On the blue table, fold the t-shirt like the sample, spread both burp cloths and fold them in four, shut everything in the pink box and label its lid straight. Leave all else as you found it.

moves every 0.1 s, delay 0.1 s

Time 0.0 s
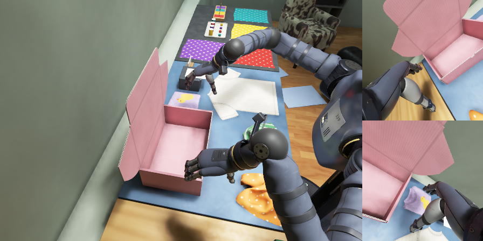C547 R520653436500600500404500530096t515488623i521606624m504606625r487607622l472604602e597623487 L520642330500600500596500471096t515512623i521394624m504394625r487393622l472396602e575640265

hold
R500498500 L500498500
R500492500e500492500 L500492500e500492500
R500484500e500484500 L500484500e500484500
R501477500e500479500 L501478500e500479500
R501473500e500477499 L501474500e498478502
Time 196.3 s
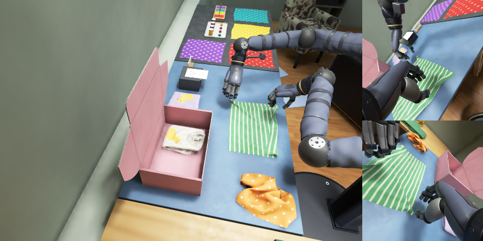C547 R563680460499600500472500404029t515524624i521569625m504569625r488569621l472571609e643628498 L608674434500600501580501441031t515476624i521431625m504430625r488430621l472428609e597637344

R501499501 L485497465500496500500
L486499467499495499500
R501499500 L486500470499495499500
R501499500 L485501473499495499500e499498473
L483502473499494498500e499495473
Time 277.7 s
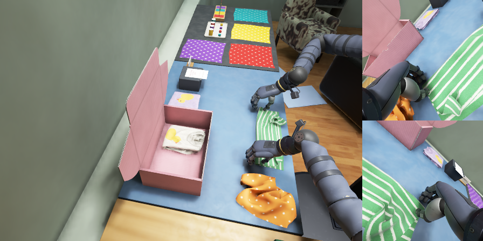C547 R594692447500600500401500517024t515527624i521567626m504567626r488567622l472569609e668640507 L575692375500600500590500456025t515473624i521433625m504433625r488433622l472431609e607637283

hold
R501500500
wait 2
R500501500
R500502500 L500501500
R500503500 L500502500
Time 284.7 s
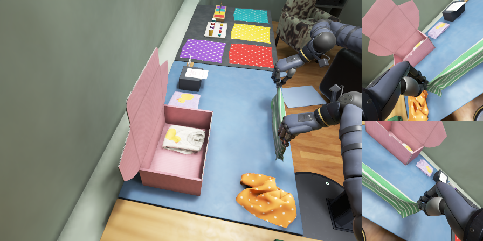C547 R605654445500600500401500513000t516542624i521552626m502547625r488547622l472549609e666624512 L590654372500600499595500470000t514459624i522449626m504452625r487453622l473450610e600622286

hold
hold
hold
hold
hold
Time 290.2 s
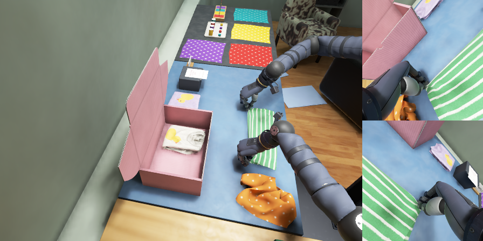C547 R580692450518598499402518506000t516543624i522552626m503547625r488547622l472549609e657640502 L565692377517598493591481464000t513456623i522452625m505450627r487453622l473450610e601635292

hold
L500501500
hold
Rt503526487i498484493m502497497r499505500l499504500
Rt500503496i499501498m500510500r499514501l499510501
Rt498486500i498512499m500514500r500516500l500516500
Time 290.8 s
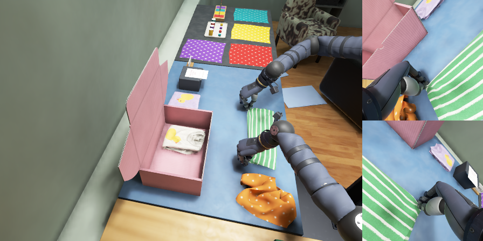C547 R580692450518598499402518506000t517543624i523552626m503548625r488548622l472550609e657640502 L565692377517598493592482465000t513456623i522452625m505450627r487453622l473450610e601636293

Rt497483501i497512499m500513500
Rt499482501i498513499m501512500r500508499l501506499
Rt500493500i499506500m501506500l501505500
Rt500499500i499501500
Rl500503500
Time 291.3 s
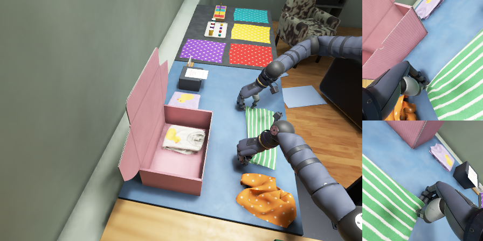C547 R580692450518598499402518506026t515526624i521567625m504566625r487566621l472566609e657640502 L565692377517598493592482465000t513456623i522452625m505450627r487453622l473450610e601636293

Ri500499500
hold
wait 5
R501487500499500502500
R502476500499500504500
R504479500500500504500
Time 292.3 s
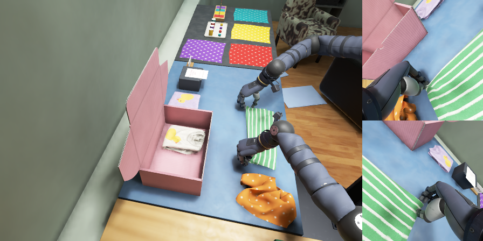C547 R580689450516599499401516506025t515527624i521566625m504566625r487567621l472569609e658639503 L565692377517598493592482465000t513456623i522452625m505450627r487453622l473450610e601636293

R508490499500500503500
R513495497500500502500e509495507
R519497496500501502500
R525498495500500502500
R531499494500500502500
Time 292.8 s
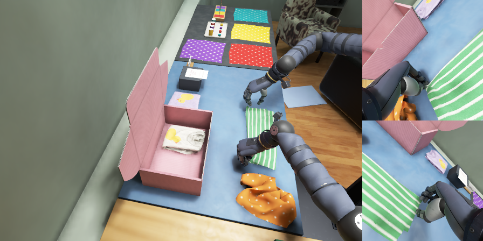C547 R587684449510599499401510506024t515527624i521566625m504566625r487567621l472569609e662636506 L565692377517598493592482465000t513456623i522452625m505450627r487453622l473450610e601636293

R536499492500500502500
R538500492500500502500
R524500495
R508500498
hold
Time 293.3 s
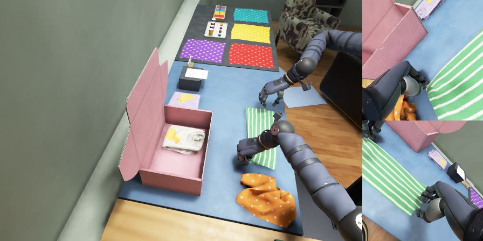C547 R603683445506600499400506506025t515527624i521566625m504566625r487567621l472569609e672635510 L565692377517598493592482465000t513456623i522452625m505450627r487453622l473450610e601636293

hold
hold
hold
R501506499501502501500t500499500i500501500m500501500r500501500l500501500
R502512498501504502500
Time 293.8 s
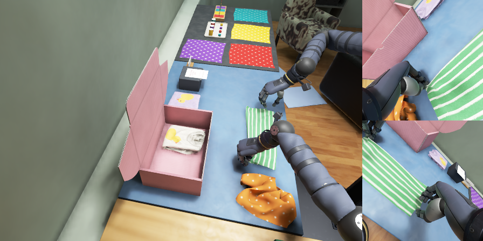C547 R603684446506600499400506507025t515527624i521566625m504566625r487567621l472569609e672635510 L565692377517598493592482465000t513456623i522452625m505450627r487453622l473450610e601636292

R504514497501504503500
R504514497501504503500
R503514496501505503500
R503513497500504503500
R502508498500502502500
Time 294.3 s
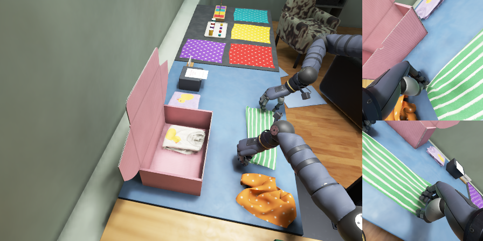C547 R604691444501600500401501515026t515526624i521567625m504567625r487568621l472570609e673640509 L565692377517598493592482465000t513456623i522452625m505450627r487453622l473450610e601636292

R501503500
hold
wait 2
R500501500
R500503500
R500504499
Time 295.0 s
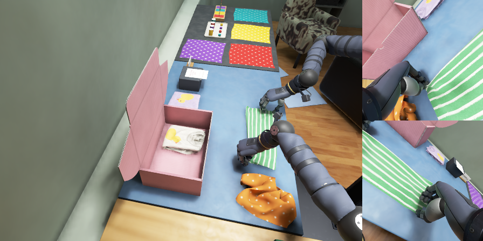C547 R605693444500600500401500516026t515526624i521567625m504567625r487568621l472570609e674642508 L565692377517598493592482465000t513456623i522452625m505450627r487453622l473450610e601636292

R500504500
R500504500
Rt501501500i501500501
Rm499501501
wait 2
Ri500502500
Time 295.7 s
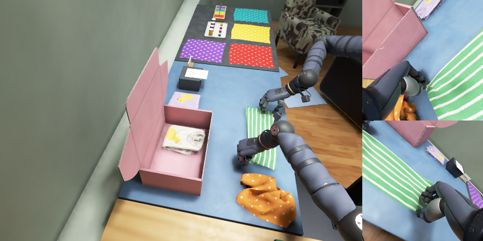C547 R605693444499600500401499516025t515526624i521566625m504567625r487568621l472570609e674642508 L565692377517598493592482465000t513456623i522452625m505450627r487453622l473450610e601636293

Rt500505500i500496500m500496501r500497500l500496500
R499504500i500495500m500495500r500496500l500495500
R498504500t500505500m500495500r500496500l500494500
R499504500t500505500i500494500m500495500r500496500l500494500
R499504500t500505500i500495500m500495500r500496500l500494500
R498504500t500505500i500494500m500495500r500496500l501494500
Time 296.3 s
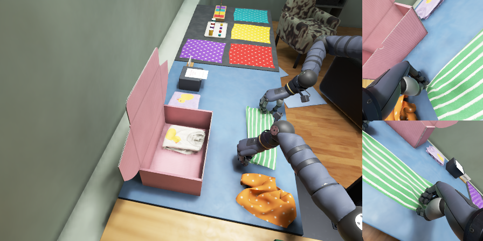C547 R604693444499600500401499516014t515532625i521560626m504560625r487563621l472562609e673642508 L565692377517598493592482465000t513456623i522452625m505450627r487453622l473450610e601636293

R498504501t500506500i500494500m500495500r500496500l501494500
R498504501t500507500i500494500m500495500r500496500l500494500
R498504501t500507499i500493499m500495500r500496500l500494500
R498504500t500508499i500493499m500495500r500495500l500494500
R498504500i500493498m500495500r500495500
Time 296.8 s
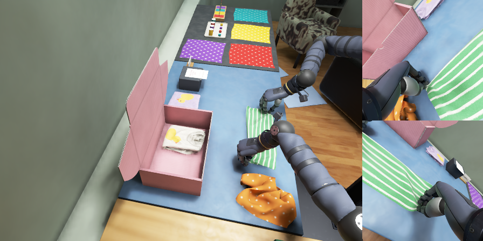C547 R602693444499600500401499516001t515536626i521553626m504553625r487556621l472552610e673642508 L565692376517598493592482465000t513456623i522452625m505450627r487453622l473450610e601636293

Rt500504499m500494500r500495500
R499504501t502519494i499491497m501496498r500493500
Rt504534485i498484493m501493495
R500503501t506545476i498478489m501491494
hold
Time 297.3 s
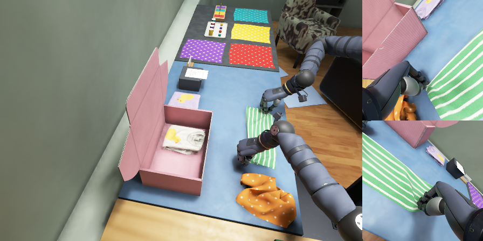C547 R602693444500600500401500516000t514545624i522549625m504547624r487547622l472549610e672642507 L565692377517598493592482465000t513456623i522452625m505450627r487453622l473450610e601636293

R500503500t506534480i496479489m501492496
hold
hold
R498496501
R497491501500501499500
R495487501
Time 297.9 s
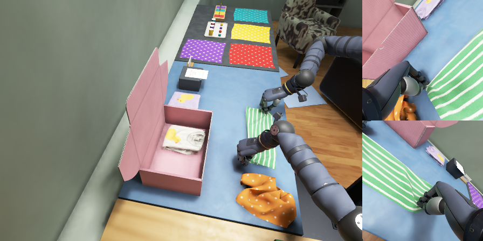C547 R602693444500600500401500516000t513549622i522548625m502547624r487547621l472549610e672642508 L565692377517598493592482465000t513456623i522452625m505450627r487453622l473450610e601636292

R495486501
R496486502
R496487501
R497491501
Rt502494502i499502500m502503501r500504500l500502500
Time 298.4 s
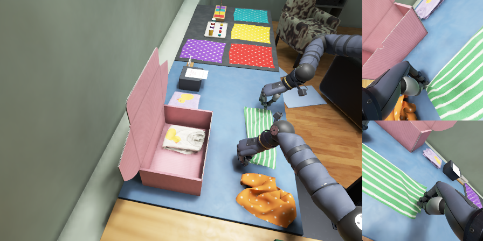C547 R599686445500600500401500517000t513549622i522548625m502547624r487547621l472549610e670640508 L565692377517598493592482465000t513456623i522452625m505450627r487453622l473450610e601636292

Rl500504500
Rt502499500i500499500m501502501
Rt502513494i499490496m500498499
Rt501508496i500492497m499499499
Rt500499499i500497499m499501500
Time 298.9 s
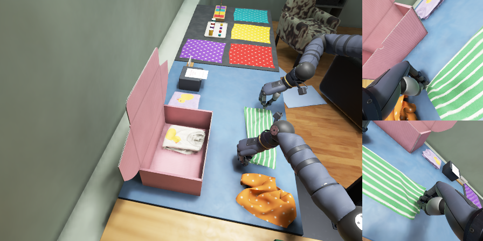C547 R599685445500600500401500517000t514548623i522552626m504549625r487550621l472553610e670640508 L565692377517598493592482465000t513456623i522452625m505450627r487453622l473450610e601636292

Rt500496500i500499500m499502501r500501500
R498501501500498500500t500488502i500506502m499509503r500508501l499507501
R497501502500496501500t500473503i500521502m499522503r500519502l498518502
R497501503500495501500t500467501i502530500m500531501r499529500l499526500
R497502503500495501500t500474499i500523499m501521499r501521499l501522499
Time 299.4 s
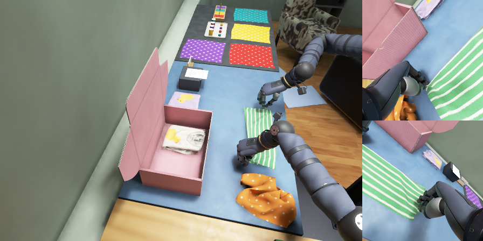C547 R598685446500600500401500514009t514535624i523559628m502559627r487559623l471561611e670639508 L565692377517598493592482465000t513456623i522452625m505450627r487453622l473450610e601636292

R497502503500495501500t500486499i498515498m502514498l501513499
R497502503500495501500i498506498r501506499l502507499
R496502503500495502500r500504500
R496502503500495502500t501500501i499500499l501502499
R497502503500495501500i499500499
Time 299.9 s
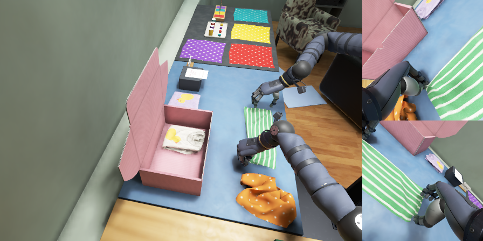C547 R596686447497600500400497504059t514509624i522584626m504584625r488583621l473585610e673638510 L565692377517598493592482465000t513456623i522452625m505450627r487453622l473450610e601636292

R497501503500495501500
R497501503500495501500
R497502502499496501500
R497502502499496501500
R497502503500495501500
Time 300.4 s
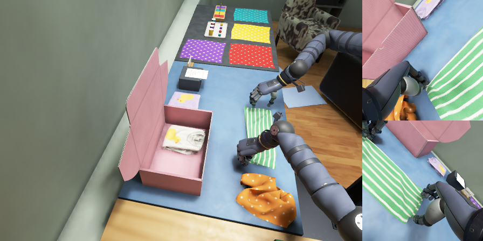C547 R595687449495600499400495495059t515510625i521584625m504584625r488584622l473586609e675636511 L565692377517598493592482465000t513456623i522452625m505450627r487453622l473450610e601636292

R497501504500495502500
R497501503500495502500
R498501501
hold
hold
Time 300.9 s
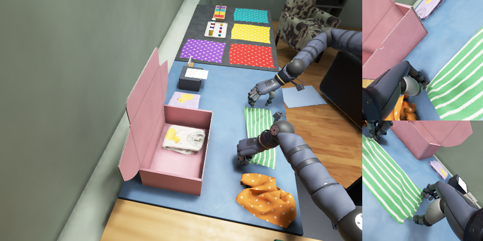C547 R593688450493600499401493487059t515510625i521584625m504584625r488584622l473586609e677635512 L565692377517598493592482465000t513456623i522452625m505450627r487453622l473450610e601636292

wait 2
R499503500500500499500
R499507500
R499508500500500498500
R500508499
R499508499500500499500
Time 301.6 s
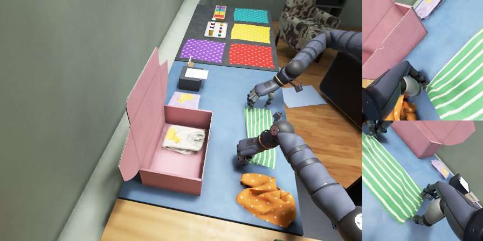C547 R593690450495600499401495487059t515510625i521584625m504584625r488584622l473586609e676636511 L565692377517598493592482465000t513456623i522452625m505450627r487453622l473450610e601636292

R499508500500500499500
hold
R500501500
hold
hold
R500501500
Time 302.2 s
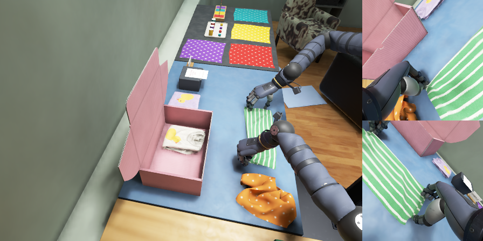C547 R593693450496600499401496487059t515510625i521584625m504584625r488584622l473586609e676637511 L565692377517598493592482465000t513456623i522452625m505450627r487453622l473450610e601636292

R500503500
R500505500
R500506500
R500507500
R500506500t501501500
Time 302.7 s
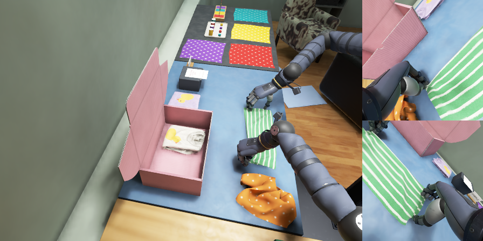C547 R593693450496600499401496487059t514509624i521584625m504584625r488584622l473586609e675637511 L565692376517598494592482465000t513456623i522452625m505450627r487453622l473450610e601636292

hold
hold
R500506501t502492500i500509500m500509500r500509500l500505500
R499505501501502500500t502486500i500513500m501516499r500513500l500509498
R498505502501503501500t502484500m501517499
R498506501500503501500t501485499m501512499l500506498
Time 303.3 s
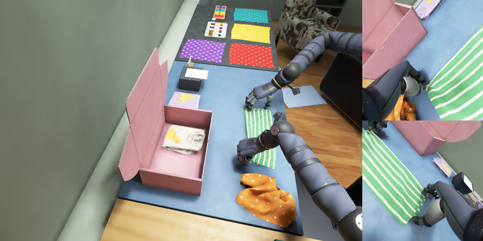C547 R592693450497600500401497488071t515506624i521592625m504592625r488592622l472591608e675638510 L565692376517598494592482465000t513456623i522452625m505450627r487453622l473450610e601636293

R499506502500503500500t501490498m500501500
R498505502500504500500t500497500i500499501m499498501r500498500l500501500
R498504502500504501500t500511502i500494501m499495501r500496500l500498501
R498505502500503501500t500522502i499490501m500493501
R497505502500503500500t501534500i499486500m500491500
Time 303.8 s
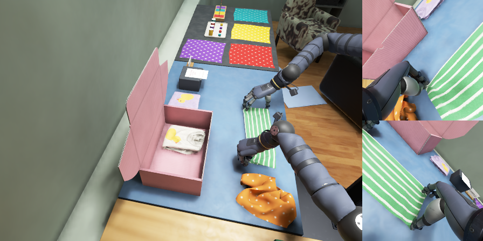C547 R591694450496600500400496494089t515493624i521594626m504600625r488594622l472595607e673639509 L565692376517598494592482465000t513456623i522452625m505450627r487453622l473450610e601636292

R496506502500504500500t502536499i499486500m500492500
Rt502524498i500491499m500494500r500496500l500497501
R498506502t502513497i500491498m500490499r500489500l500490502
R499505502500501501500t501506498i500490498m500486499r500481500l500482501
R500505501t500500499i500494499m500489499
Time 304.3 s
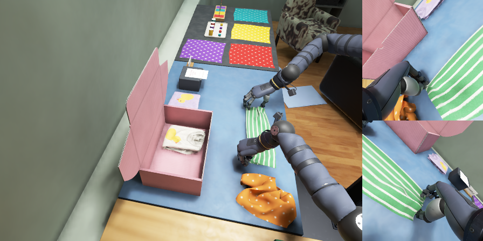C547 R590693451497600500400497498040t515526624i521576625m504587625r488588622l473589609e672640509 L565692377517598494592482465000t513456623i522452625m505450627r487453622l473450610e601636293

Rt500497500m500494500r500490500l500491499
Rt500496501i500500501m500496500r500494500l500496500
Rt500495502i500501501l500497500
hold
Ri500501500m500497500r500498500l500497500
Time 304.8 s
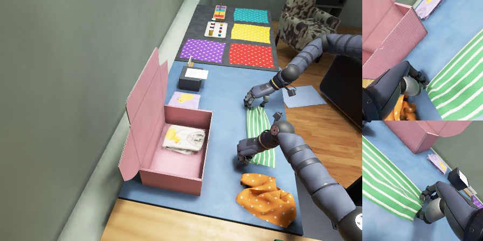C547 R589694451495600500400495499032t516527623i521569625m504577625r488570622l472572609e673640509 L565692377517598494592482465000t513456623i522452625m505450627r487453622l473450610e601636292

Rm500497500r500498500
Rr500498500l500498500
Ri500500501m500497500
Rl500499500
Rr500499500
Rt500497501m500496500l500499500
Rt499495501i500502500m500498500r500501500l500501501
Rt499487502i500511501m500506501r500511501l500508501
Rt499476501i500522501m500516500r500519501l499522499
Rt500473500i500525499m501518499r500523500l499524497
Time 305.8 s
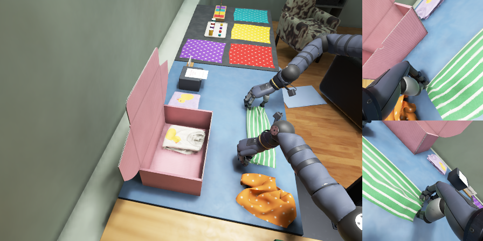C547 R589693451495600500400495499039t515523625i521574626m503580626r488573623l472574610e673640509 L565692376517598494592482465000t513456623i522452625m505450627r487453622l473450610e601636293

Rt500474499i500519498m501513499l501517496
Rt501480498i500508499r500511499
Rt501485498i500502500m500501500
Ri500499500
Rt501496499l500501500
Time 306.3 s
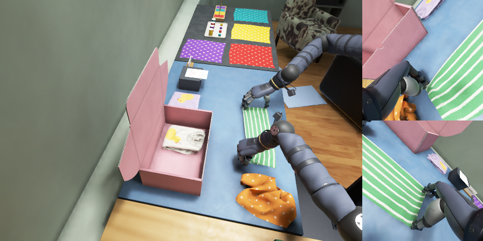C547 R589694451496600500400496499089t515492623i521596625m504596625r488595622l473596606e672640509 L565692377517598493592482465000t513456623i522452625m505450627r487453622l473450610e601636292

Rt500506501i500497500m500499500r500495500l500496502
R502504501t500516502i500494501m500497500
Rt500523503i499491501m500495500r500495500
Rt500518502i499494501r500497500l500498501
R500505501t501511501i500498500r500497500l500498501
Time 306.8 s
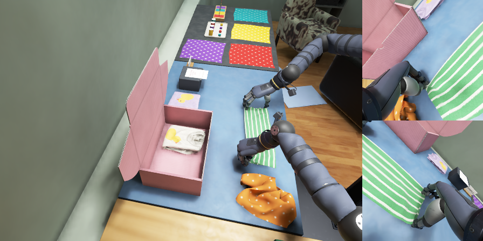C547 R590693451497600500400497499075t514500625i521589626m504592625r488590622l473592608e673640509 L566692376517598494592482465000t513456623i522452625m505450627r487453622l473450610e601636293

Rt501505500r500497500l500497501
Rt501503500
Rt501502500i500501500r500498500l500498500
Rm500499500
R501505501t501502500l500499500
Rt501501500r500499500
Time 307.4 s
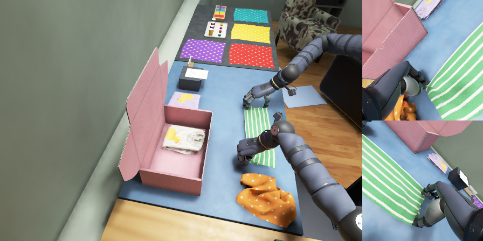C547 R590693451497600500400497499073t514502624i521588626m504591625r488586622l473588609e673640509 L565692376517598494592482465000t513456623i522452625m505450627r487453622l473450610e601636292

hold
hold
Rr500499500
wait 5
R499500500500500500500
hold
hold
hold
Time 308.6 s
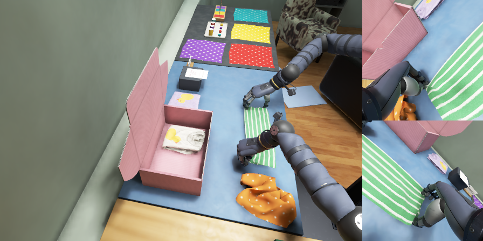C547 R589693451497600500400497499072t515502624i521589626m504591625r488585622l473587609e672640509 L565692377517598493592482465000t513456623i522452625m505450627r487453622l473450610e601636292

hold
hold
Rt500497500i500504500m500502500r500504500l500503499
Rt500493500i500509500m500507500r500511500l500509497
Rt500491500i500511499m500509500r500514500l500511496
Rt500493500i500508499r500511499l500509496
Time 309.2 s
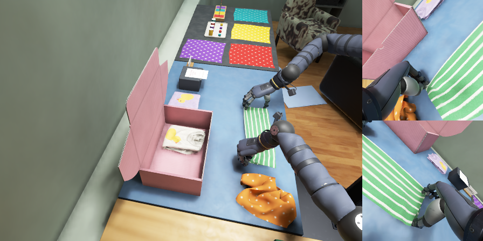C547 R590693451497600500400497499083t515498625i521595626m504596625r488593622l473594607e673640509 L565692377517598493592482465000t513456623i522452625m505450627r487453622l473450610e601636292

Rt500495500i500506499
Rm500501500
Rr500501500
R500501500
Rt501499500
Rt501500500m500499500
hold
Rm500498500
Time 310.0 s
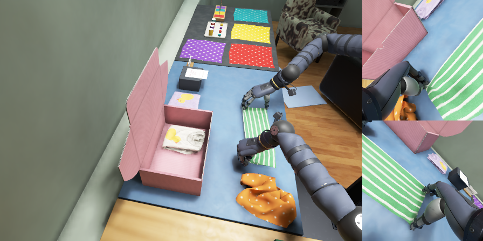C547 R590693451497600500400497499094t515492624i521600626m504601625r488601621l472600604e673640509 L565692377517598493592482465000t513456623i522452625m505450627r487453622l473450610e601636292

Ri499502499
hold
Rt500501500 Lt507465480
Rm500498501 Lt505477489i498508496m500506495r500495500l499496500
Lt503500498i499496499m499495497r500490500l499488500
Lt502515502i500485501m499485499r499480502l499484500
Ri500502500 Lt503518501i499482501m499487499r500486500l500489500
Lt503517502i499487500m500489500l501493500
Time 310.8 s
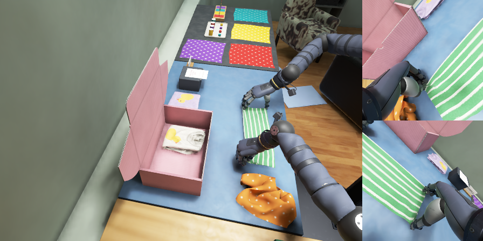C547 R590693451497600500400497499093t515493624i520601625m504601626r488601621l472600604e673640509 L565692376517598493592482465000t513459623i522445625m504443625r487442622l472440610e601636292

Lt501506500i499496499m500496500l501496500
Rm501498500 Lt499500500m500499500
Rt500501500i501502499 Lt500498500i500502500m500501500
Lm500501500
Lt500499500
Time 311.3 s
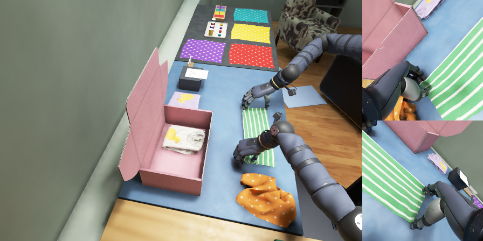C547 R590693451497600500400497499092t515493624i521600625m504600625r488601621l472600604e673640509 L565692377517598493592482465023t515472624i521434625m504434625r487434622l473432610e601636292

Rm500499500
Ri500501500
Rt500500501
hold
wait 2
R501495501 L501493500501501501500
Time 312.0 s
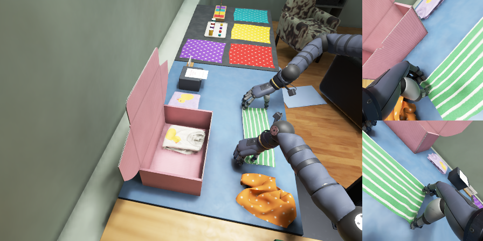C547 R590693451497600500400497499091t515494625i521601625m504600625r488601621l472600604e673640509 L565692377517598493592482465022t515472624i521435625m504434625r487434622l473432610e601636292

R502488501 L501486499501501503500
R501483500i499501500 L502482499501501503500
R501480499499499501500i499500500m500501500 L503482498501501503500
R500480500500495500500i500499500 L503482497502503503500
R499481500500492498500 L503482496502504503500
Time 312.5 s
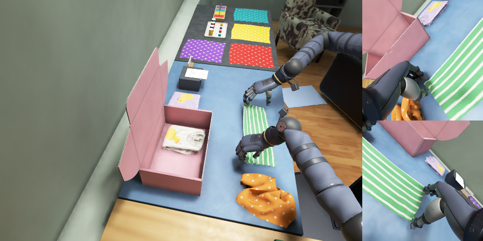C547 R590686451496600500400496497092t515494625i521601625m504600625r488601621l472600604e673637510 L566684376512599495592487462022t515472624i521435625m504434625r487434622l473432610e602633290

R499481500500492498500 L504481494502505504500
R500482500500492498500 L504482493502505504500
R500489500 L503489496501503502500
hold
hold
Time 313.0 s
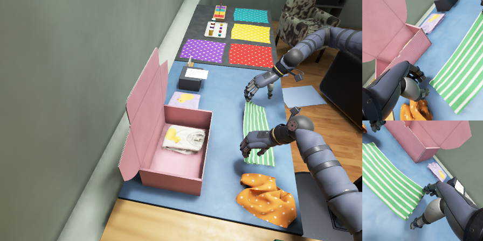C547 R590678451499600500401499485092t515494625i521600625m504600625r488601621l472600604e672632512 L568676374506600498589494456022t515472624i521435625m504434625r487434622l473432610e604630284

hold
hold
hold
R500506504
R500512508
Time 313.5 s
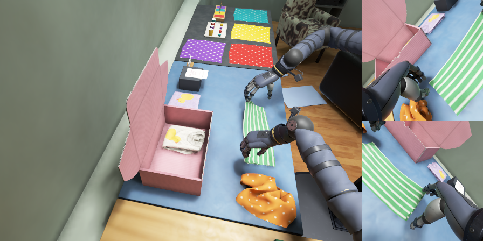C547 R590678451499600500401499485092t515494625i521600625m504600625r488601621l472600604e672632512 L567677374506600497589494456022t515472624i521435625m504434625r487434622l473432610e604630284

R500514508500500499500 L500500500
R499514506
R499515504
R499516503
R499515502
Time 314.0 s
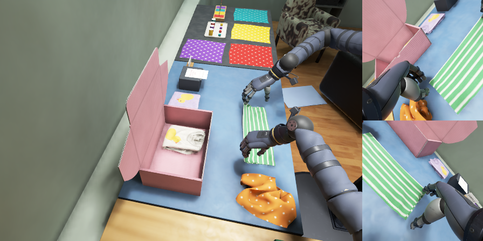C547 R590686455500600500401500485092t515494625i521601625m504600625r488601621l472600604e675634512 L567677374506600497589494456022t515472624i521435625m504434625r487434622l473432610e604630284

R499515502
R499510501
hold
hold
hold
Rm500514498r499512497l498508496
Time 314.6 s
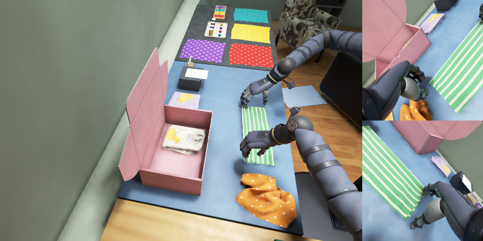C547 R589691455500600500401500485092t515494625i521601625m504601625r488601621l472600604e675636511 L567677374506600497589494456022t515472624i521435625m504434625r487434622l473432610e604630284

Rm500517497r498516495l496511493
Rm500517496r498516494
Rm500515495r498514494
Rm500512496r499510495l498505497
Rm500509497r499508496
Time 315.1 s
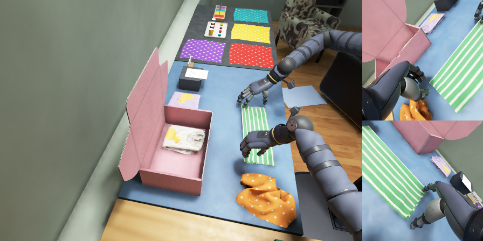C547 R589691455500600500401500485096t515494625i521601625m504624620r485623614l469608600e675636511 L567677374506600497589494456022t515472624i521435625m504434625r487434622l473432610e604630284

Rm500507497r500506497l498505496
Rm500506498l499503497
Rm500506498r500503499
Rm500503499
hold
hold
